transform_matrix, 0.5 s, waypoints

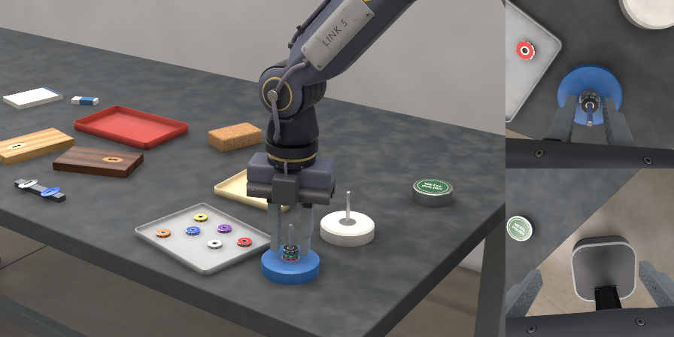R 440 71 243, 0 0 -100, 0 -100 0, 110. L 318 535 43, 0 0 -100, -51 -86 0, 30. Camera -645 859 591, 88 -25 -40, -27 -96 -1
right matrix: 1.000 0.000 -0.002 0.440 0.000 -1.000 -0.002 0.071 -0.002 0.002 -1.000 0.243; gripper: 0.110
left matrix: 0.857 -0.515 0.001 0.318 -0.515 -0.857 0.000 0.535 0.001 -0.001 -1.000 0.043; gripper: 0.030

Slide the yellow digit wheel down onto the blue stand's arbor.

right matrix: 1.000 0.000 -0.001 0.440 0.000 -1.000 -0.001 0.071 -0.001 0.001 -1.000 0.243
left matrix: 0.857 -0.515 0.001 0.319 -0.515 -0.857 0.001 0.535 0.000 -0.001 -1.000 0.074; gripper: 0.031
